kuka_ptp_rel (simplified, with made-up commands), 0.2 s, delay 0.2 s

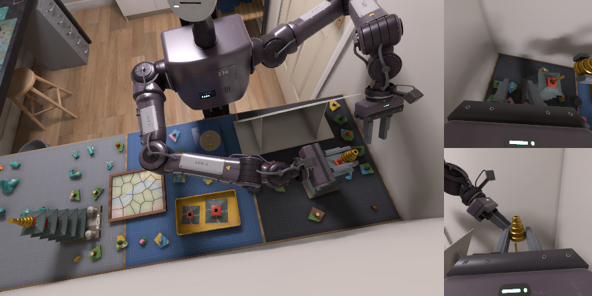R joints 86 5 -82 74 -8 21 -96, 521 305 317, -1 100 0, 100 1 0, 33. L joints 29 113 -2 118 -68 12 -56, 476 424 287, 64 3 -77, 5 -100 0, 38. Torso joints 591. Base. Camera 648 -43 897, -39 2 -92, 23 97 -8

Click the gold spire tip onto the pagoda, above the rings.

R: PTP_REL {A1 -0.44, A2 -0.66, A3 -0.39, A4 -1.07, A5 0.15, A6 1.17, A7 -0.33}
R: GRIP(0.3)
L: PTP_REL {A1 1.01, A2 -0.38, A3 -0.86, A4 0.35, A5 0.09, A6 -0.47, A7 -0.09}
